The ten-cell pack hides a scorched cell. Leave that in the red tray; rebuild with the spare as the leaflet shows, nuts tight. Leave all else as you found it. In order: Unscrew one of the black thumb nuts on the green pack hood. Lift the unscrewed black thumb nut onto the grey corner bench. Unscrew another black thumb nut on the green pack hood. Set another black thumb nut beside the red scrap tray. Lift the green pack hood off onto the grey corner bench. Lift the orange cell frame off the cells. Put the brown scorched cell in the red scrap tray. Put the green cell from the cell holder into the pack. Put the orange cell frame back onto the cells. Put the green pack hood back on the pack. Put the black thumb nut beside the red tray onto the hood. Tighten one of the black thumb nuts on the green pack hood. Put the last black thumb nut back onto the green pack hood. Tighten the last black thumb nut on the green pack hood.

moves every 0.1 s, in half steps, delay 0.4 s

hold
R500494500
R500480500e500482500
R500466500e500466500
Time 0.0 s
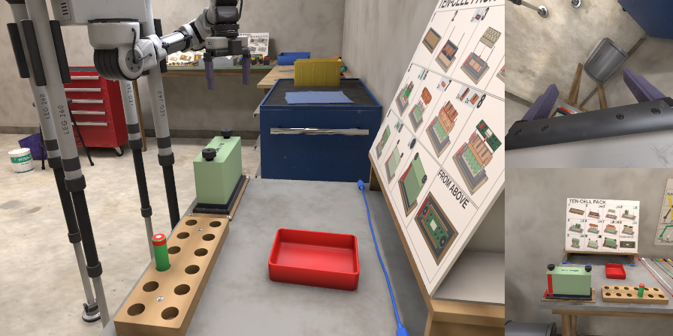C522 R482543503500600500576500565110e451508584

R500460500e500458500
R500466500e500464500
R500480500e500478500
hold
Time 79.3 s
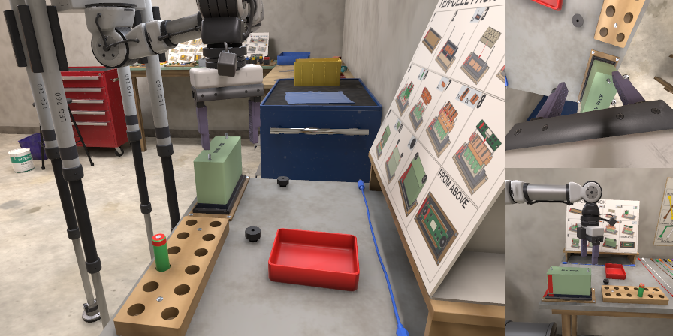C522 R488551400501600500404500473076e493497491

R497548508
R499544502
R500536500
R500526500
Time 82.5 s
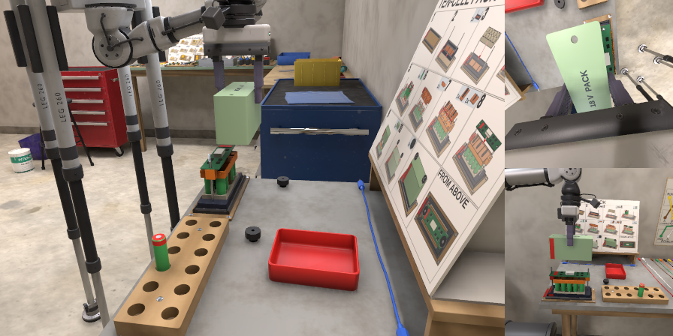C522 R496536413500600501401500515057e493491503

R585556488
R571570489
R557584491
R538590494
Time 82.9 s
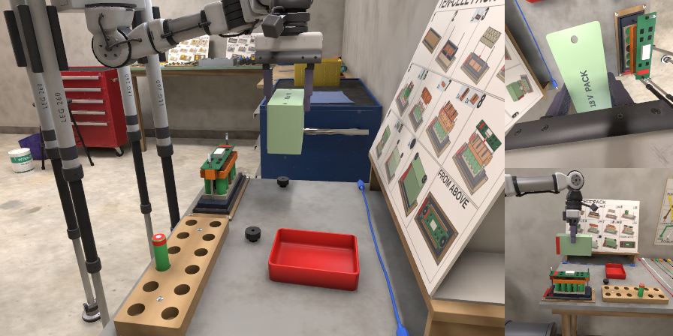C522 R518541410499600500401499515057e493494497

R521586496
R510568497
R503546500
R500526500
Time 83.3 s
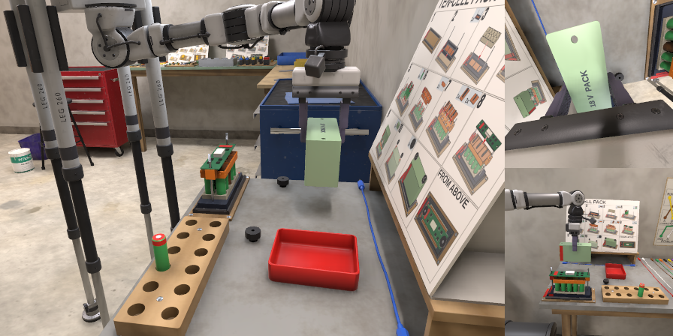C522 R532557408499600500401499515057e494502490

R499514502
R500508500
hold
hold
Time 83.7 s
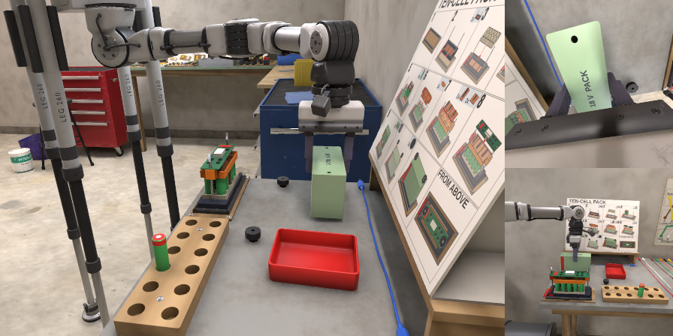C522 R534570407500600500401500515057e494510489

hold
R500502500500500500511
hold
hold
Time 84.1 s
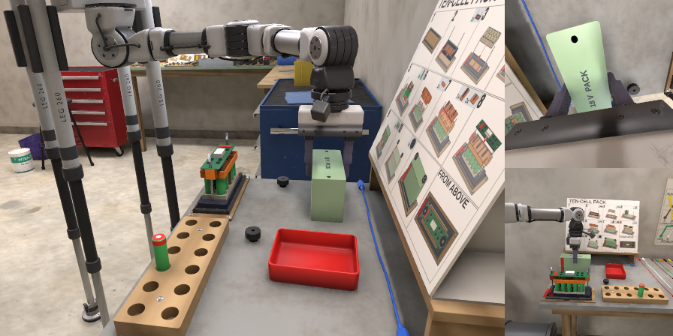C522 R534571407500600500401500515057e494511489

hold
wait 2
R500490500
R500476500
R497460500
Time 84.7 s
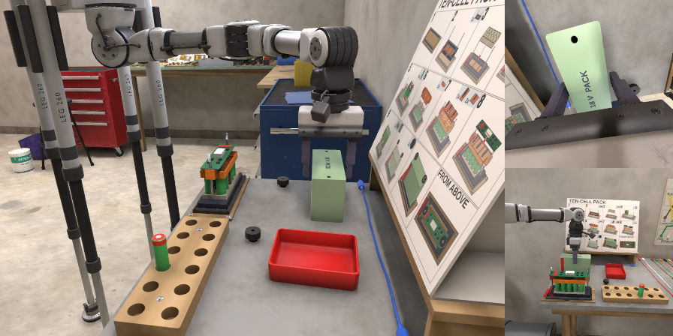C522 R534571407500600500401500515068e494511489

R494444501
R475440503
R443446509
R416460514e506484545
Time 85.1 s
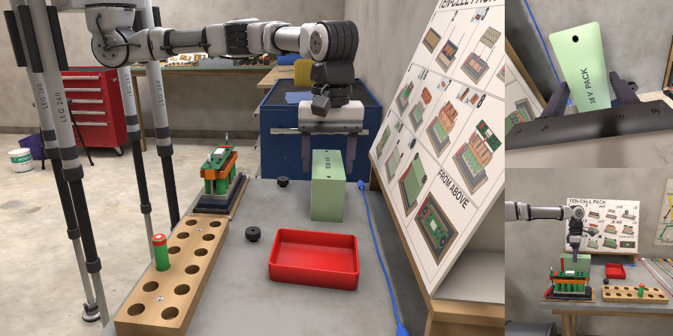C522 R534568407500600500401500515068e494510489

R403474514
R398488515
R395496515
R395500515
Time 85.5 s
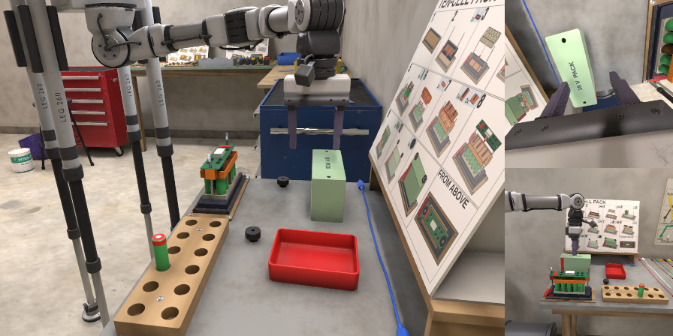C522 R525556409500600500401500515068e494503493

R395504515
R403512514
R416524511
R442538506
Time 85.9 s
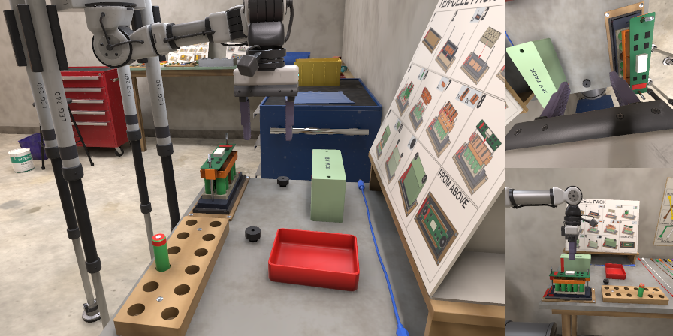C522 R503554412501600500401501515068e495501502

R473548502
R494548501
R500540500
R500528500
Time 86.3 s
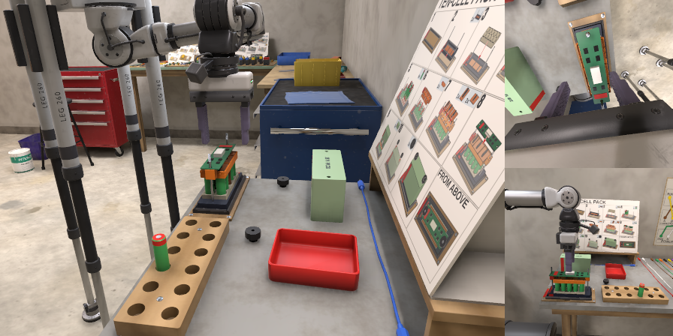C522 R484557415501600500401501515068e495501505

R500516500
R500506500
R500502500
hold
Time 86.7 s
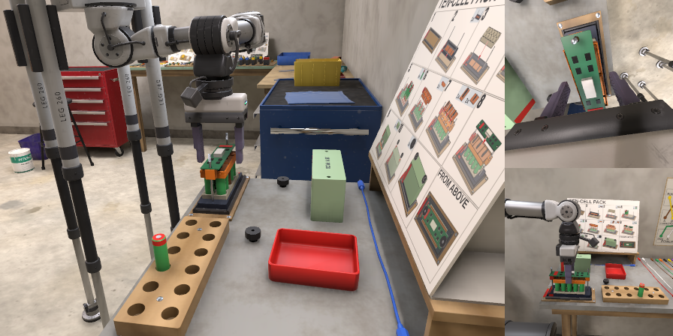C522 R482567416500600500401500515068e496506505

hold
R500500500500500500476
hold
hold
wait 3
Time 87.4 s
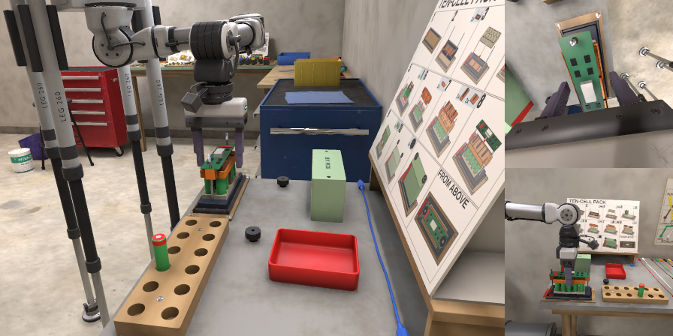C522 R482568415500600500401500515068e496507505

R500494500
R500484500
R500468500
R500454500
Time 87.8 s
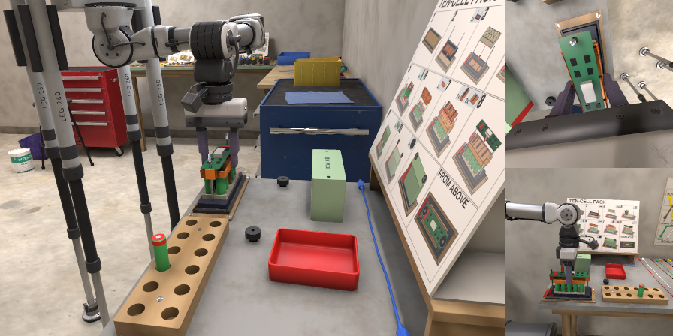C522 R482568415500600500401500515048e496507505

R500446500
R500444500
R508448496
R523458487
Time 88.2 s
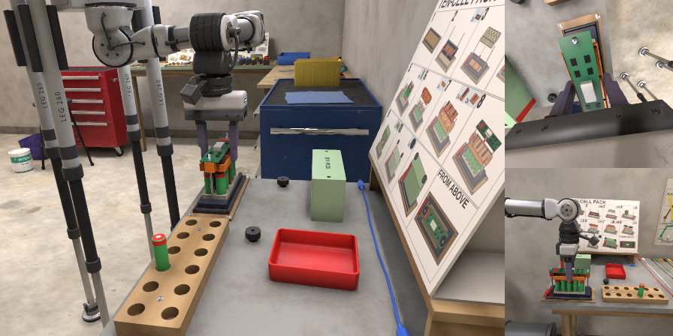C522 R482563415500600500401500515048e496505505

R542476475
R560498465
R567520463
R564540463
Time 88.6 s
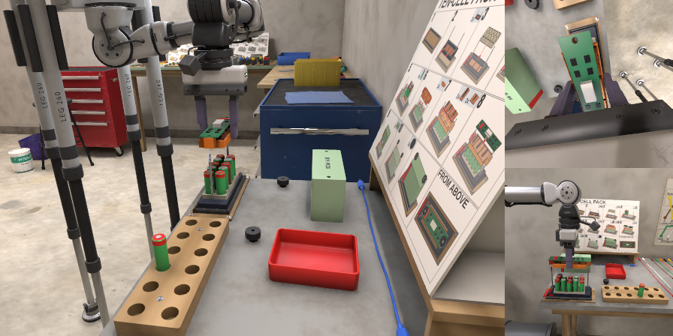C522 R483552415500600500401500515048e495499505

R554556469
R541570476
R529580482
R521586489
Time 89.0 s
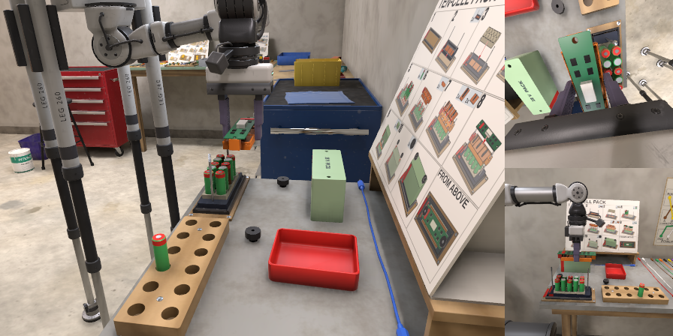C522 R496553407499600500401499515048e495499499

R512580494
R504566498
R501550498
R500534500e500526497
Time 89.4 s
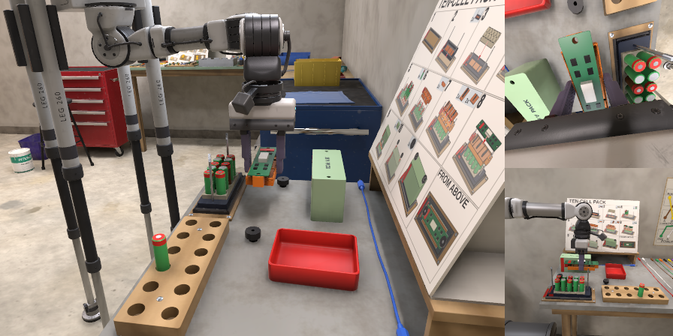C522 R504569402500600500401500515048e495507493

R500522500
R502512501
R500506500
hold
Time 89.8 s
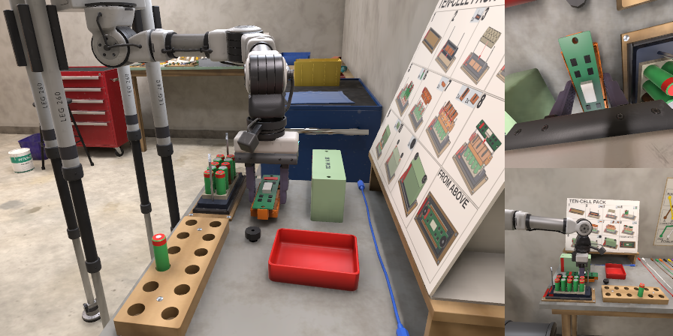C522 R505582402500600500401500515048e495514492

hold
R500500500
hold
hold
hold
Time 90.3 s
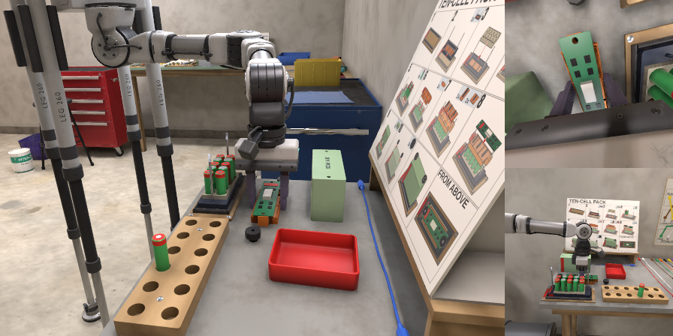C522 R505585402500600500401500515048e495517491

R500500500500500500510
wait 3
R500496500
R500484500
R500468500
R500454500
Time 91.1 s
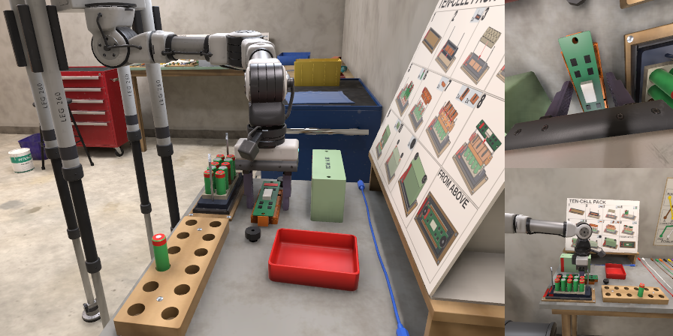C522 R505585402500600500401500515058e495517491

R500450500497504500500
R498452499489510501500
R494450498479520504500
R487442500467534510500
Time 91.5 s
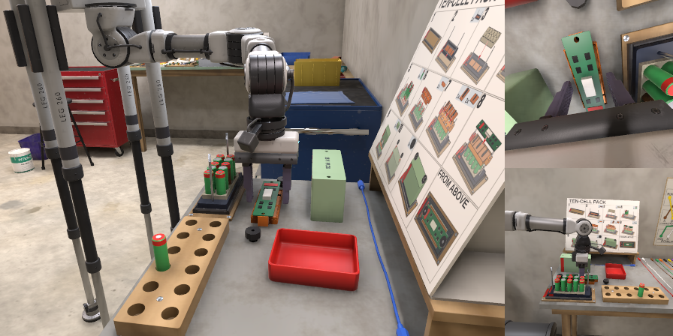C522 R505580402500600500401500515058e495515492

R478436506458544515500
R466436514456550521500
R454446523455552526500
R443460532457550530500
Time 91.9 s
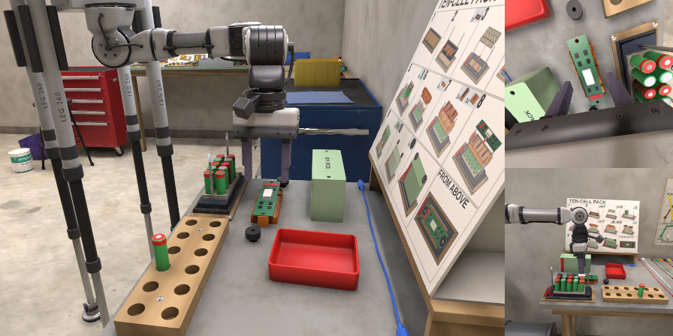C522 R504569401497599489404500526058e495512497

R441472538464546530500
R447484535473538525500
R458494528481528521500
R468498521489518514500
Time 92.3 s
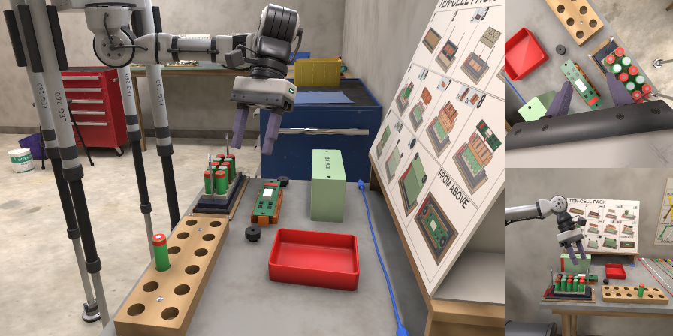C522 R496556405472588462420500560058e496520513

R479500514495510509500
R488500509498506506500
R495500504
hold
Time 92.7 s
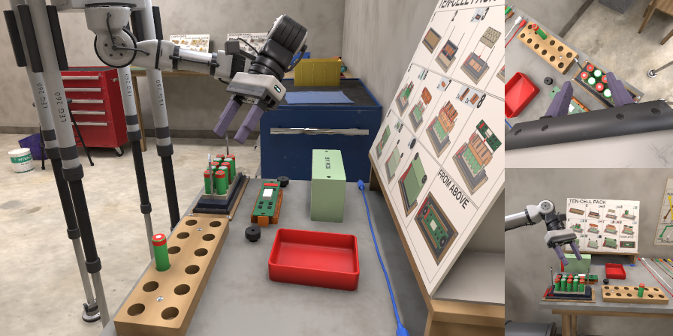C522 R486552412447573457437501578058e493533521

hold
R500500500500500500465
hold
hold
hold
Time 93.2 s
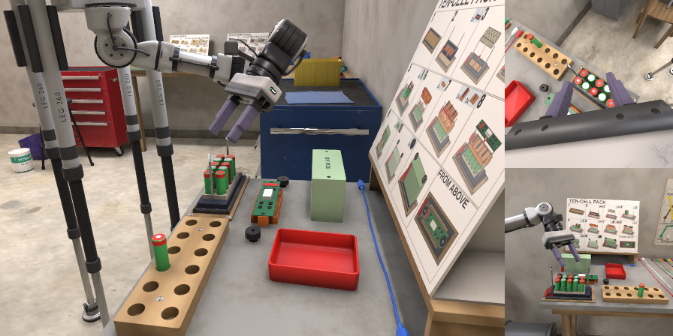C522 R483552414443571458441500580058e492536522

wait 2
R500502500
R500512500
R500524500
R500532500
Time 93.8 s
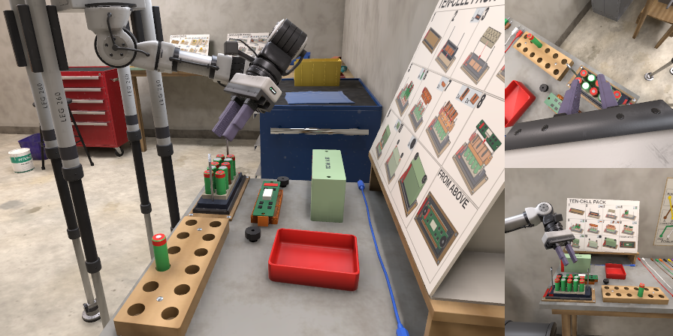C522 R483552414443571458441500580023e492536522

R498538499
R497536500
R499530502
R500524500
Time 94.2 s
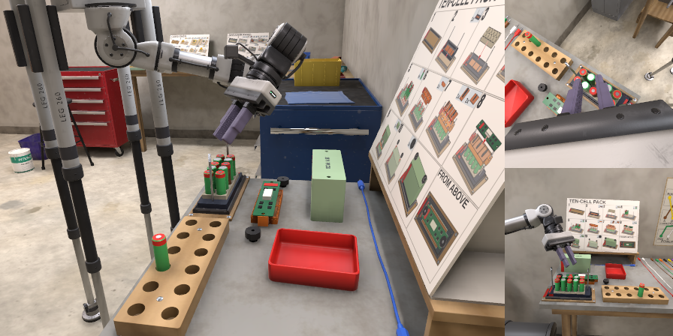C522 R483555414443571458441500580023e492537523

R500522500
R500518500
R500512500
hold
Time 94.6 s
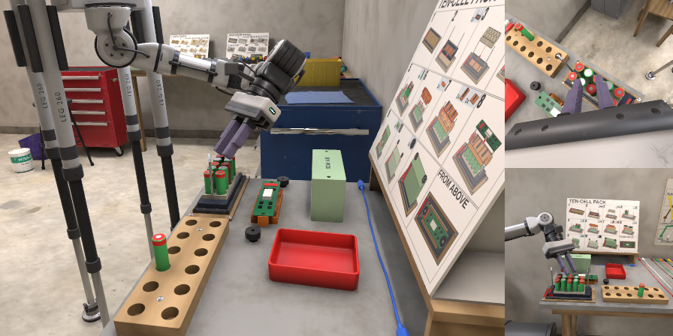C522 R483562414443571458441500580023e490541523

hold
hold
R502500501500500500490
hold
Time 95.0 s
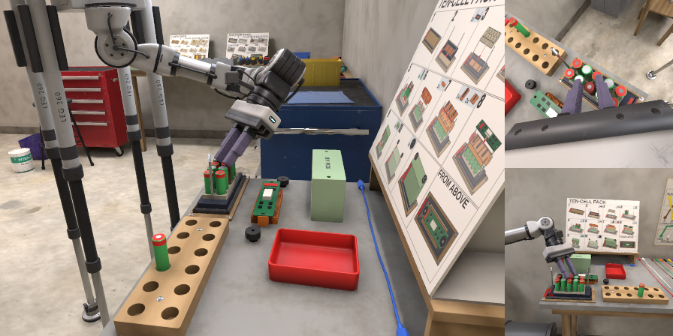C522 R483566414443571458441500580023e490543524

hold
hold
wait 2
R500494497
R500478497
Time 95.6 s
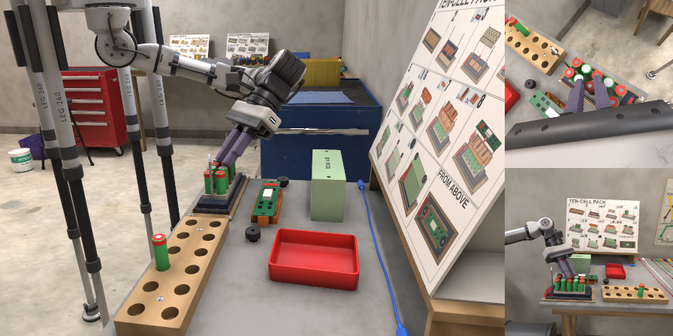C522 R483566414443571458441500580017e490543524

R501460498
R500440500
R500430500
R500434500500502500500
R503444492501504498500
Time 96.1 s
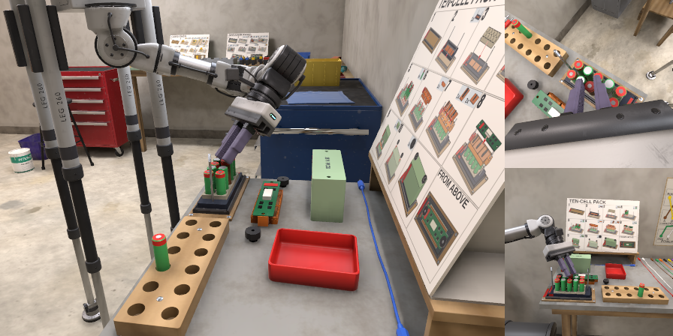C522 R483563414443571458440500580017e490542523

R513456477506510492500
R524470456511518483500
R539486434515528474500
R548498418518536466500
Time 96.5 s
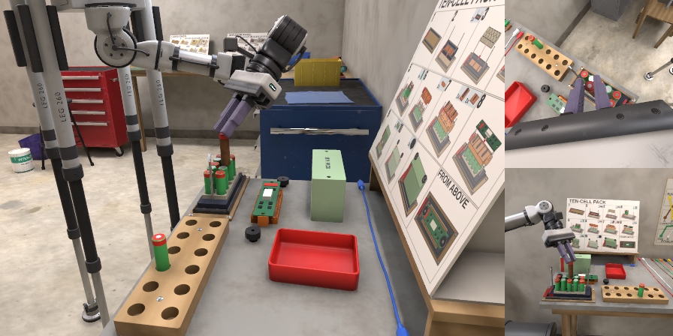C522 R483549414443571458441500581017e492535522

R553506409516540459500
R555512409515542454500
R558516408512542451500
R558520408506544449500
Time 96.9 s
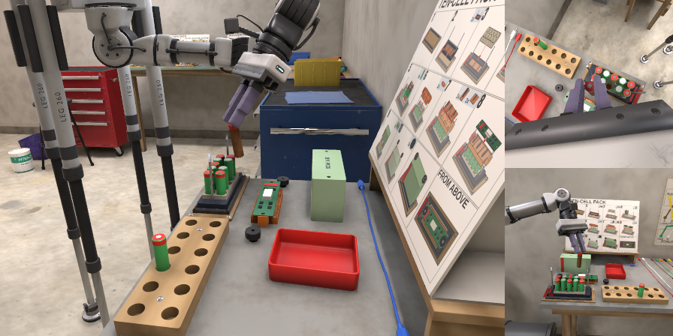C522 R490544403449582475456500590017e496522506

R559528407502544448500
R558536408501544450500
R556548414498542450500
R549558427494538455500
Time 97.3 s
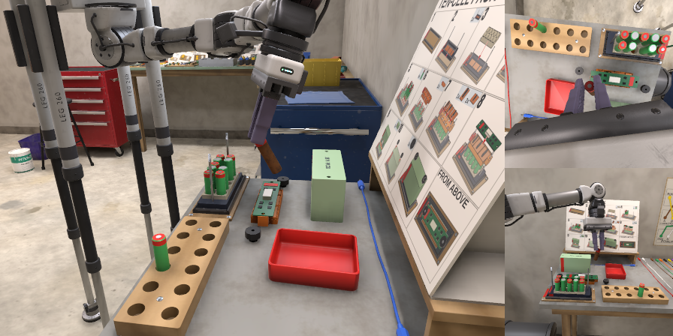C522 R502546383474596496486500599017e489507473

R536564447493530467500
R523560467493520477500
R512546484495514484500
R506530495497508490500
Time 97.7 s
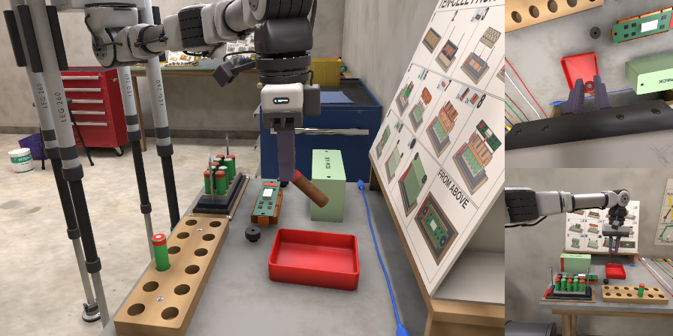C522 R513555363508600498518500598017e474504449

R503518500498504496500
R501510498
hold
hold
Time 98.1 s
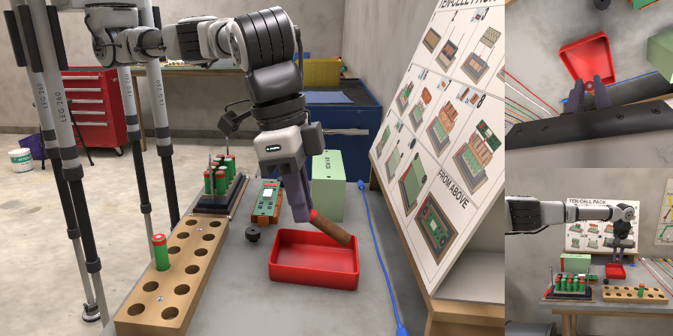C522 R517565357523597492532500595017e473509447

hold
R499514502
R499530502
R500540503
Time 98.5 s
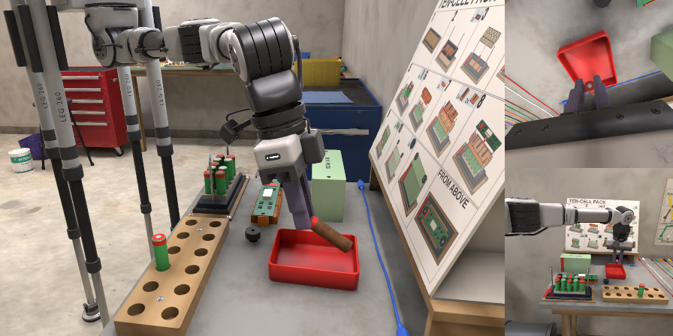C522 R517567357524597491533500594017e474510448

R499542502
R493538502
R486532505
R488528506500502500500
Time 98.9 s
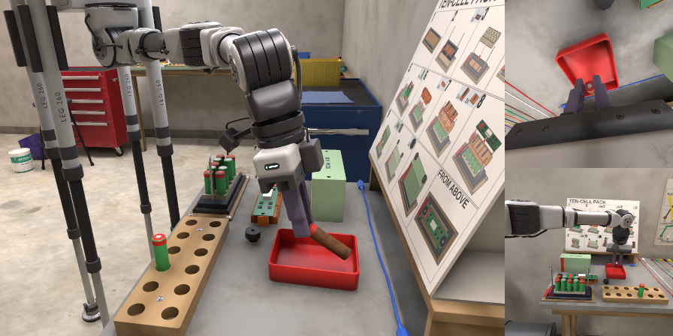C522 R517571357524597491533500594017e474512448

R490524503
R494518501
R497512500
R499506502
